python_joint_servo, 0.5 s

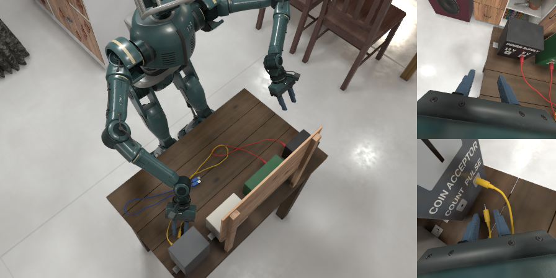R joints 88 44 -119 67 -120 57 93, 618 -456 816, 37 -46 -81, -78 -63 0, 32. L joints 102 54 -114 112 -125 57 71, 546 243 923, 60 0 -80, 0 -100 0, 50. Torso joints 364. Base. Camera 984 -654 2246, -36 34 -87, 69 73 0
right.servo_j([1.540, 0.775, -2.077, 1.168, -2.101, 0.988, 1.622])
right.gripper.move(0.032)
left.servo_j([1.779, 0.946, -1.990, 1.949, -2.174, 1.003, 1.240])
left.gripper.move(0.050)
torso.move(0.364)
base.move(0.000, 0.000, 0.000)

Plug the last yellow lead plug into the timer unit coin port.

right.servo_j([1.540, 0.777, -2.078, 1.170, -2.102, 0.985, 1.619])
right.gripper.move(0.000)
